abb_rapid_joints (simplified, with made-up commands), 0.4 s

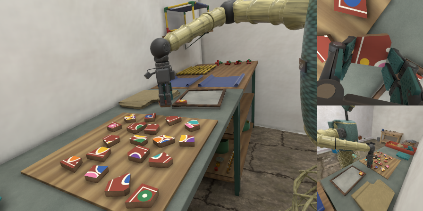R joints 106 52 65 116 93 75 48, 663 -224 82, 0 0 -100, 23 -97 0, 58. Torso joints 609. Base. Camera 328 579 344, 41 -86 -31, -91 -38 -13
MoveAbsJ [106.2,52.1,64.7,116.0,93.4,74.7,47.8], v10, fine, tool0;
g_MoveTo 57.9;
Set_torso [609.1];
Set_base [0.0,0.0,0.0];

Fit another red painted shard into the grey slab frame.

MoveAbsJ [109.1,64.4,61.6,122.6,91.0,76.6,50.5], v300, fine, tool0;
g_MoveTo 46.6;
Set_base [0.1,0.0,0.0];
